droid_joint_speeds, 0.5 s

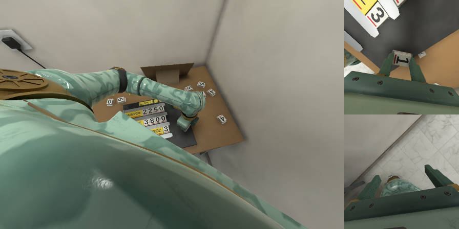R joints -27 5 -10 70 134 58 94, 55 -313 562, -3 -39 -92, -96 -23 13, 110. L joints 51 30 -83 114 86 -110 21, 325 90 864, 0 -1 -100, 100 -9 0, 39. Torso joints 399. Base. Head 32 63. Camera 99 33 1416, 39 24 -89, 53 -85 0

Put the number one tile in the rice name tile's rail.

[0.00, 0.00, 0.00, 0.00, 0.00, 0.00, 0.00, 0.00, -0.17, 0.27, 0.02, 0.22, -0.17, 0.09, 1.42, 0.74, 0.000, 0.000, 0.000, 0.000, 0.00, 0.00]
